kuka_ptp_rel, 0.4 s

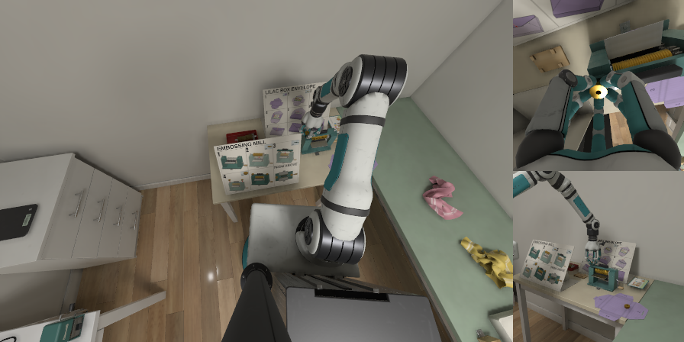R joints 6 46 92 0 42 140, 640 -60 150, 0 0 -100, -83 -56 0, 21, tips 0 -19 145, 17 -6 146, 10 15 145, -10 15 145, -17 -5 145. Torso joints 816. Base. Camera 6 190 921, 44 3 -90, 6 -100 0

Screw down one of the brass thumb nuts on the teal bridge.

PTP_REL {A1 -0.05, A2 -0.06, A3 0.14, A4 -0.12, A5 -0.24, A6 23.97}
GRIP(8.8)
SET_thumb({thumb_x 0.0, thumb_y -14.7, thumb_z 7.8})
SET_index({index_x 19.7, index_y -6.7, index_z 11.8})
SET_middle({middle_x 9.8, middle_y 17.1, middle_z 11.1})
SET_ring({ring_x -11.0, ring_y 15.3, ring_z 11.0})
SET_little({little_x -20.0, little_y -5.8, little_z 12.0})
